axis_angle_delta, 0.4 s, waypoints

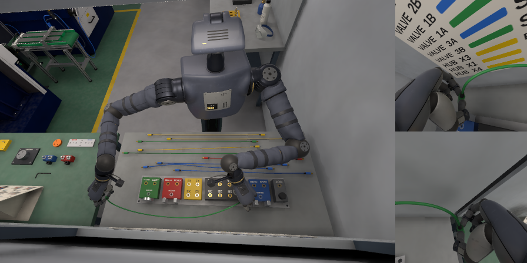R 450 -576 206, 8 -7 -99, 72 -68 11, 1, tips 18 35 106, 19 58 108, 6 45 63, -10 42 56, -22 42 51. L 540 47 207, 12 10 -99, -91 -38 -15, 2, tips 18 -34 106, 18 -58 108, 7 -45 62, -10 -43 56, -22 -42 50. Base. Camera 634 -98 1053, -49 -1 -87, 11 99 -8

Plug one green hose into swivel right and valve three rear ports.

right position: -1.9 2.3 1.9; rotation: 0.70 -0.66 -0.27 17.2; gripper: 0.0; thumb: 0.2 1.8 -1.1; index: 0.3 -1.9 -1.3; middle: 0.0 -0.1 0.0; ring: -0.1 0.0 0.1; little: 0.1 -0.1 0.1
left position: -2.7 -3.0 1.8; rotation: -0.89 -0.34 0.31 17.7; gripper: 0.0; thumb: 0.1 -0.8 -0.4; index: 0.2 0.8 -0.5; middle: 0.0 0.1 0.0; ring: 0.0 0.0 0.0; little: 0.0 0.0 0.0
base: 0.0 0.0 0.0
